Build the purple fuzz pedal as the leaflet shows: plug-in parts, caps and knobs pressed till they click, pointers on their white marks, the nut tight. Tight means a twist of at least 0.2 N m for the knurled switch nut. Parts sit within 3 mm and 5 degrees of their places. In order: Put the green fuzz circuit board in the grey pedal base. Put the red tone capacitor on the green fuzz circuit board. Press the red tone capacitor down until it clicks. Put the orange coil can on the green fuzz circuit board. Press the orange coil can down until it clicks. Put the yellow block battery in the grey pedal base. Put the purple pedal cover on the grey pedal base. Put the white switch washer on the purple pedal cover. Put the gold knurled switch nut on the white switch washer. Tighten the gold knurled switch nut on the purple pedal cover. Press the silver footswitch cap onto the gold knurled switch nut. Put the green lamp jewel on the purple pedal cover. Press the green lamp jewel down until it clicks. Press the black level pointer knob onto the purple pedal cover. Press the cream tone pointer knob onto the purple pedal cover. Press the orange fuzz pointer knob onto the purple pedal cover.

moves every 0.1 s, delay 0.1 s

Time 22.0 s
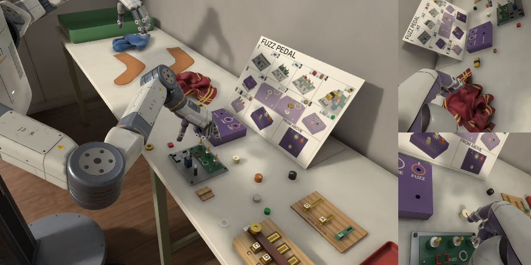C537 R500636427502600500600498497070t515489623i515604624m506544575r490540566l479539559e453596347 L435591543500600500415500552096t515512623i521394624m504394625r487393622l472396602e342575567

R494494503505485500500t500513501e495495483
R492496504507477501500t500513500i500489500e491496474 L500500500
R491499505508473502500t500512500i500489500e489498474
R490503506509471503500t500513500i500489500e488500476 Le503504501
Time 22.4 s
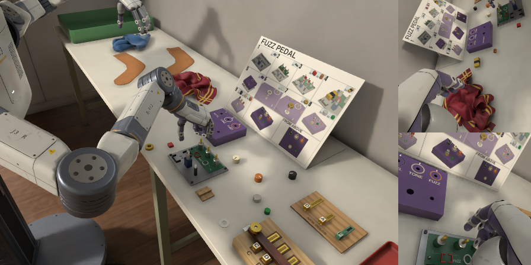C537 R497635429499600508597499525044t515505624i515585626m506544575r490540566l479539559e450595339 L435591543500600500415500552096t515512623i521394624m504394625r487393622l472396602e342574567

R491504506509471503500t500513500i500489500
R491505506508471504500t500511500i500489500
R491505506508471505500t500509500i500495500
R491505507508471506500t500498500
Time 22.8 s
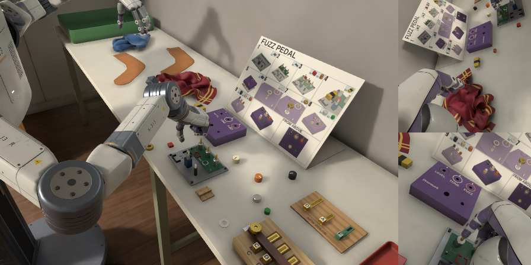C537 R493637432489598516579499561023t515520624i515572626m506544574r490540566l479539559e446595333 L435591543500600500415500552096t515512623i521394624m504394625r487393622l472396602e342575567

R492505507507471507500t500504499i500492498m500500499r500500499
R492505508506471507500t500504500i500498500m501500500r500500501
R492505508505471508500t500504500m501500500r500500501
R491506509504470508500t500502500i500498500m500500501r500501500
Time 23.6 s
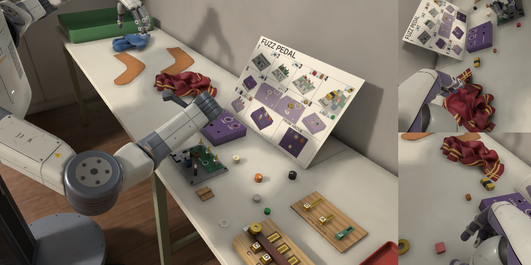C537 R484641438456590505509499600017t515524624i515569625m506543575r490540566l479539559e452601351 L435591543500600500415500552096t515512623i521394624m504394625r487393622l472396602e342576567

R490506510499471508500r500500501
R490507510498471508500
R490509510497471508500
R492516509497476507500
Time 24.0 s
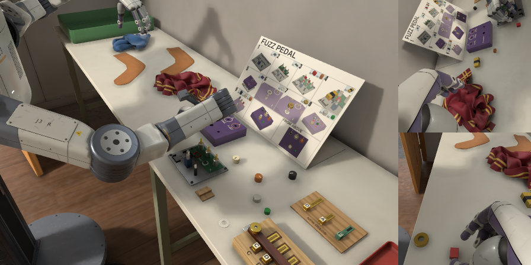C537 R480643441448584484470500595018t515524624i515569625m506543575r490540566l479539559e456599373 L435591543500600500415500552096t515512623i521394624m504394625r487393622l472396602e342576567

R494521507498482505500
R496523503498490502500
R498519500
R500513499
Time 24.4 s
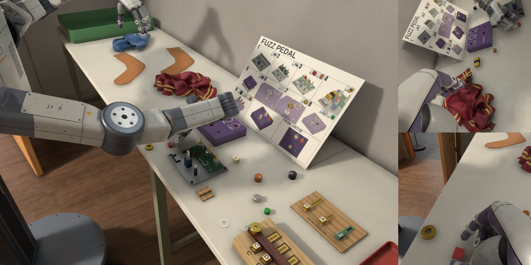C537 R478651443448581473454500589018t515524624i515569625m506543575r490540566l479539559e454600388 L435591543500600500415500552096t515512623i521394624m504394625r487393622l472396602e342576567

R500506500500500500500
R500501501
hold
hold
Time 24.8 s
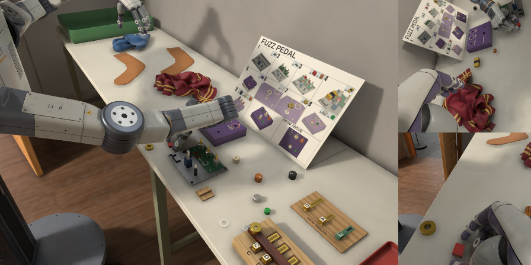C537 R478653443448581473454500589018t516524624i515569625m506543575r490540566l479539559e454600389 L435591543500600500415500552096t515512623i521394624m504394625r487393622l472396602e342575567

Rt499505500i500496500
hold
Rt499505500i500496500
Rt499505500i500496500
Rt499505500i500496500
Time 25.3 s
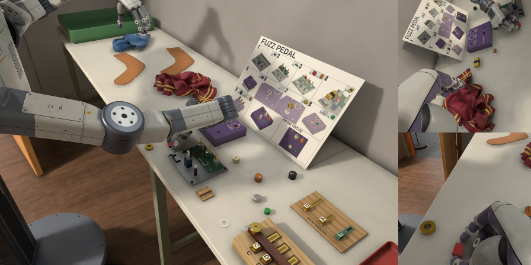C537 R478653443448581473454500589012t516528625i516565625m506543575r490540566l479539559e454600389 L435591543500600500415500552096t515512623i521394624m504394625r487393622l472396602e342575567

Rt499505500i500495500
Rt499505500i500495500
Rt499501500i500499500
Rt499506498i500496498m500500499r500500499
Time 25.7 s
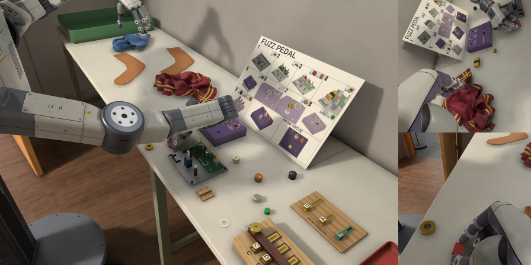C537 R478653443448581473454500589006t516531625i515562626m506543575r490540566l479539559e454600389 L435591543500600500415500552096t515512623i521394624m504394625r487393622l472396602e342575567

Rt500510497i502491497m500500497r500500497l500501498
Rl501500497
Rt499505498i500496499m500500497r500500497l501500497
R500498500502500497500i500496499m500500497r500500497l501500498
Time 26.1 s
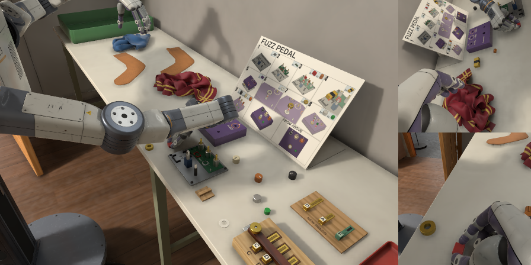C537 R478653443448581473454500589005t516532625i516561625m506544572r490540564l479539557e454600389 L435591543500600500415500552096t515512623i521394624m504394625r487393622l472396602e342576567

R499493499505500491500m500500497r500500497l500501498e505500465
R498488497508500485500t500506499i501495499m500500497
R495488496511500479500t501507498i501493498m500500497r500501498l500501498
R494492497514500474500t501508498i501492497m500500497r500501498
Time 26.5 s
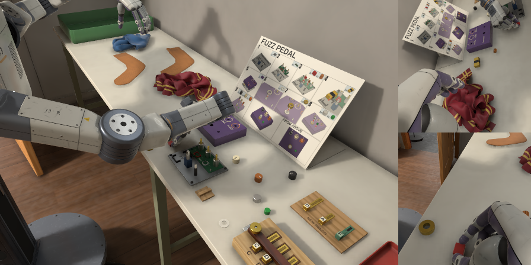C537 R478650443460589479453500588005t515532624i516561626m507544568r490540561l479540554e456600372 L435591543500600500415500552096t515512623i521394624m504394625r487393622l472396602e342576567

R493495497516500471500t501510497i501491497m500500497r500501498l500501498
R492497496519500466500t502511497i502490497m500500497r500501498
R491499495522500460500t502512497i502489497r499501498l500501498
R490502494523499457500m500501498r499501498e471511435
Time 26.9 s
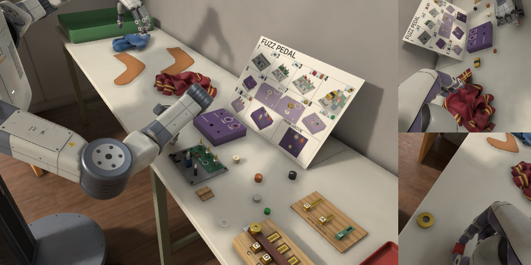C537 R477649442503600501453501589005t516533624i516561625m507544565r490541558l479541552e450604347 L435591543500600500415500552096t515512623i521394624m504394625r487393622l472396602e342576567

R490503495523499458500t501511497
R491507497519499465500m500501499r500501499
R493511499514499476500
R497511500508499486500t501509498i501490497r500501499
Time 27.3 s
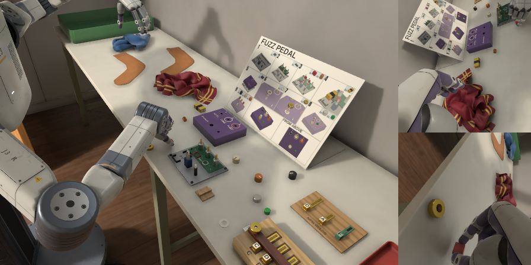C537 R476650441553580528453500588005t516533624i516561625m507545563r490542557l478542551e438609329 L435591543500600500415500552096t515512623i521394624m504394625r487393622l472396602e342576567

Rt501508498i501491497
R500502500t500504499i500495499
Rm500499502r500500501l500500501
Rr500499502l500499502
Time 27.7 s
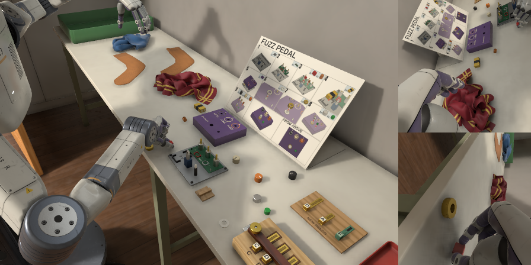C537 R475652441559574532452500588006t516532625i515561626m507545563r490543556l478542551e436611328 L435591543500600500415500552096t515512623i521394624m504394625r487393622l472396602e342576567

Rt500504499i500496499
Rt500501500i500499500m500501499r500500499l500500499
Rt500499500i500501500
Rt500497500i500503500
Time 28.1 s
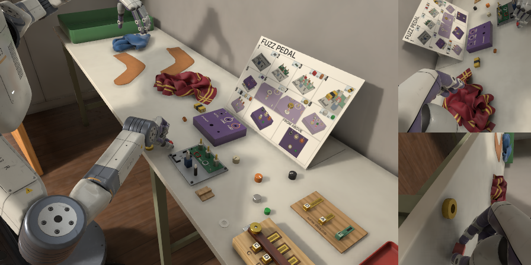C537 R475652441559574532452500588007t516532625i515562626m507545564r490542557l478541552e436611328 L435591543500600500415500552096t515512623i521394624m504394625r487393622l472396602e342576567

Rt500495500i500505500
Rt500493500i500507500m500500502r500499502l500500501
R500499500m500497505r500498506l501498506
Rm500499504r500500505l501499504
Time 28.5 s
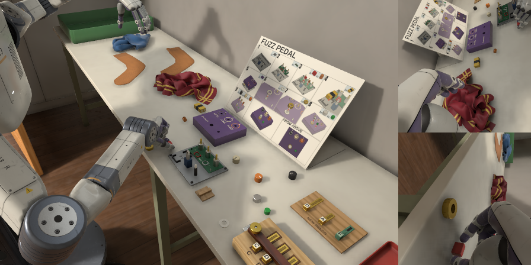C537 R475652441559574532452500588016t516526625i515568626m507545565r490542558l478541552e436611328 L435591543500600500415500552096t515512623i521394624m504394625r487393622l472396602e342576567

Rm499500506r500499503l501498504
Rm499500506r500500502l501499503
R501500500500500501500i500499500r500500502
R502499501495500509500m500500502r500500502
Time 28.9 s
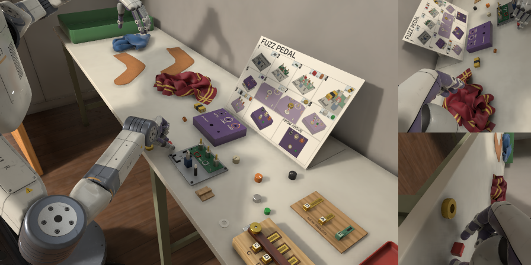C537 R475652441559575532452500588018t516524625i515570626m506543572r490541563l479539557e436611328 L435591543500600500415500552096t515512623i521394624m504394625r487393622l472396602e342576567

R504498502490500518500m500500501r500500502l500500502
R505497504488500523500t499501500r500500502
R505498504488500524500m500500501r500500502
R504498503489500520500
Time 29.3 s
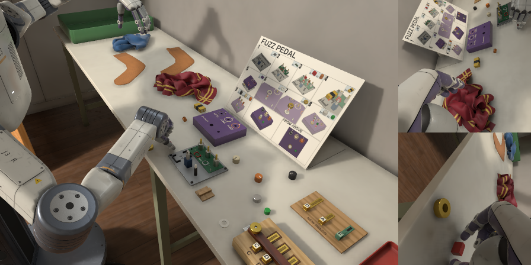C537 R476652442539590521452500588017t515524625i515570626m506543573r490541565l479539560e444607337 L435591543500600500415500552096t515512623i521394624m504394625r487393622l472396602e342576567

R503498502491500515500
R501499501495500509500
hold
hold
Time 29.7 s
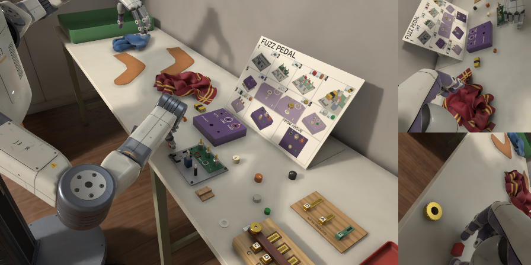C537 R476652442521597512452500588017t515525625i515569626m506543574r490541566l479539560e448605343 L435591543500600500415500552096t515512623i521394624m504394625r487393622l472396602e342576567

hold
Rt500506500i500493500
hold
Rt500506500i500493500
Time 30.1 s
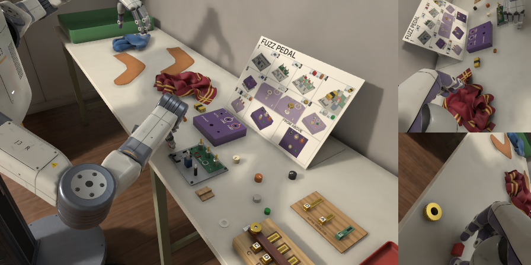C537 R476652442521597512452500588010t515529625i516565626m506543574r490541566l479539560e448605343 L435591543500600500415500552096t515512623i521394624m504394625r487393622l472396602e342576567

Rt500505500i500492500
Rt500505500i500493500
Rt500503499i500495498
Rt501508497i501492496m500500499r500500499l500501499
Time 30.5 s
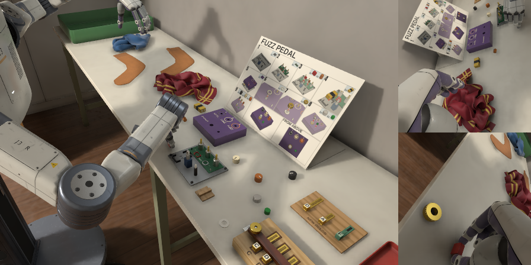C537 R476651442521597512453500588006t515531625i515560627m506543574r490541566l479539560e448605343 L435591543500600500415500552096t515512623i521394624m504394625r487393622l472396602e342576567

Rt501513495i502488495m500500497r500500497l501500497
R502495499t502514496i502488496l501500497
R504484497m500500497r500500497l501500497
R515478490500499500500m500500497r500500497l501500497
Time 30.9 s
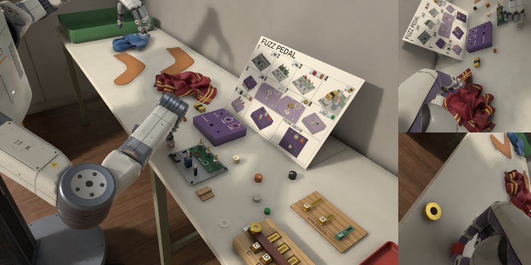C537 R477649442521597512453500588005t515532624i516560626m506543571r490541563l479539557e448604342 L435591543500600500415500552096t515512623i521394624m504394625r487393622l472396602e342576567

R530480480500498500500m500500497r500500497
R542486472500498500500t501512496i502487496m500500497r500500497l500500498
R547489469500497500500
R539497474m500500497r500501497l500501498
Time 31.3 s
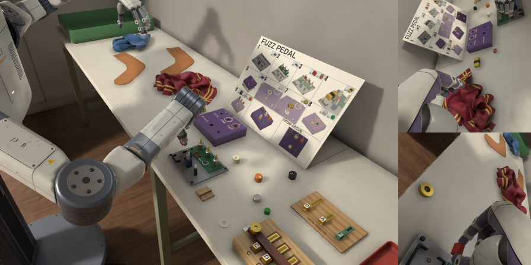C537 R492643432521597513450500586005t515532624i516560626m506544568r490540560l479539554e449600341 L435591543500600500415500552096t515512623i521394624m504394625r487393622l472396602e342576567

R526508483500498500500e503497504
R513513491i502488496m500500497
Rm500500497r499501498l500501499
hold
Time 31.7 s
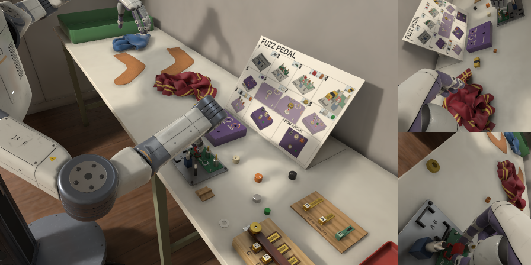C537 R499646427520597513448499585005t515532624i516560626m506544564r490541557l479540552e450600342 L435591543500600500415500552096t515512623i521394624m504394625r487393622l472396602e342576567

R500500500
Rm500501499r500501499l500501499
hold
R500501500500501500500
R500502499501501501500
R500503499501501501500
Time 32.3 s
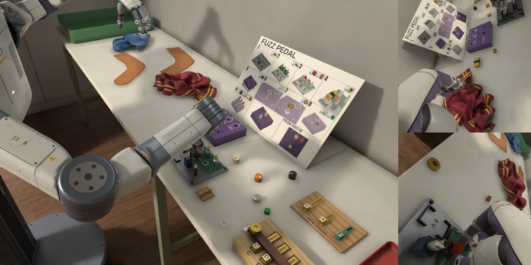C537 R499646427520597513449499586005t515532624i516560626m506545563r490543556l478542551e450600342 L435591543500600500415500552096t515512623i521394624m504394625r487393622l472396602e342576567

R500503500
R500504500
R500505500
R500505500
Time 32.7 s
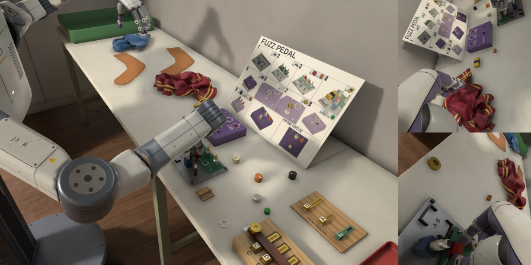C537 R499648427520597514449498586005t515532624i516560626m506545563r490543556l478542551e449601342 L435591543500600500415500552096t515512623i521394624m504394625r487393622l472396602e342576567

R500504500
R500503500
hold
hold
R500498500
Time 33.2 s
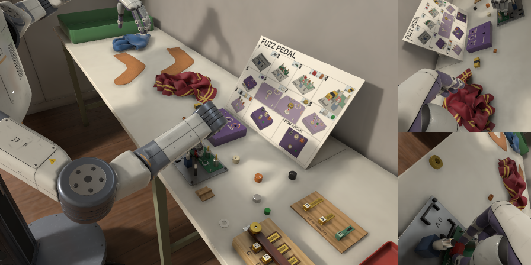C537 R499648427520597514449498586005t515532624i516560626m506545563r490543556l478542551e449601342 L435591543500600500415500552096t515512623i521394624m504394625r487393622l472396602e342576567

R500496500
R500494500
R500494500
R500495500
